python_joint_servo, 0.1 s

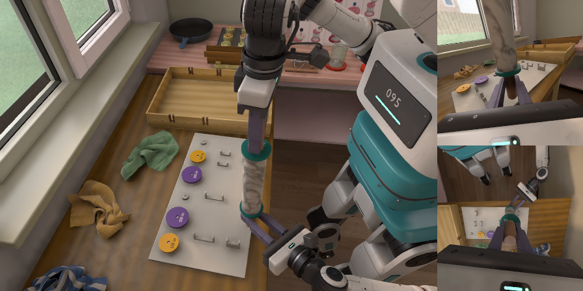R joints 122 -3 -93 58 -59 103 -89, 458 46 377, 0 1 -100, 47 88 0, 27. L joints -5 20 -10 109 86 -49 113, 457 46 86, 48 -86 -18, -87 -48 0, 27. Torso joints 389. Base. Camera 582 450 808, -8 -68 -73, -99 14 -3
right.servo_j([2.136, -0.048, -1.624, 1.006, -1.037, 1.795, -1.554])
right.gripper.move(0.027)
left.servo_j([-0.084, 0.352, -0.183, 1.907, 1.501, -0.854, 1.970])
left.gripper.move(0.027)
torso.move(0.389)
base.move(0.000, 0.000, 0.000)

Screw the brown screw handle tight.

right.servo_j([2.163, -0.047, -1.672, 1.015, -0.993, 1.767, -1.086])
right.gripper.move(0.026)
left.servo_j([-0.087, 0.353, -0.181, 1.911, 1.508, -0.852, 1.967])
left.gripper.move(0.014)
